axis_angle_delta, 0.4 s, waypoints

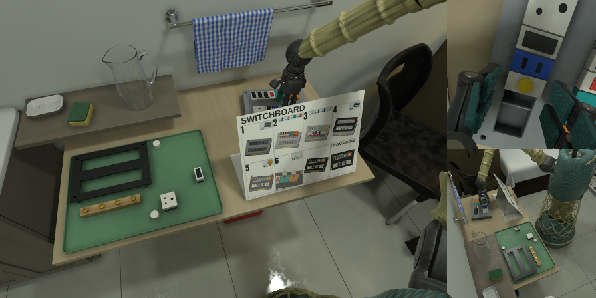R 555 -660 84, 0 1 -100, 60 -80 -1, 58. Base. Camera 367 64 800, 31 -47 -82, -83 -55 0

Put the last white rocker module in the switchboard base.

position: 5.0 6.5 1.5; rotation: 0.08 0.13 0.99 2.8; gripper: 6.0
base: 0.0 0.0 0.0
